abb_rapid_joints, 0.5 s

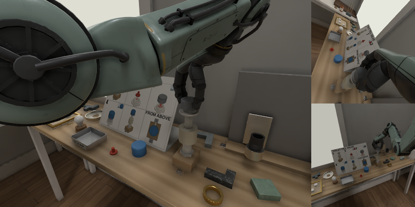R joints 10 32 76 36 -98 -72, 678 14 240, 0 -1 -100, 35 94 0, 45, tips 19 24 149, 31 87 150, 9 88 150, -13 52 68. Torso joints 772. Base. Camera 298 -230 416, 64 67 -38, 71 -70 -4
MoveAbsJ [10.5,31.7,76.2,36.4,-98.2,-71.7], vmax, fine, tool0;
g_MoveTo 44.5;
Set_thumb [18.8,23.9,149.0];
Set_index [31.2,87.0,149.8];
Set_middle [8.6,88.1,150.0];
Set_ring [-13.3,52.2,67.7];
Set_torso [772.4];
Set_base [0.0,0.0,0.0];

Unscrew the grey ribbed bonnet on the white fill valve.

MoveAbsJ [8.5,45.5,50.8,35.3,-110.3,-107.5], vmax, fine, tool0;
g_MoveTo 41.7;
Set_thumb [19.8,23.9,149.0];
Set_index [31.2,87.9,149.8];
Set_middle [8.6,87.1,150.0];
Set_ring [-13.3,52.3,67.7];
Set_base [-0.1,0.0,0.0];
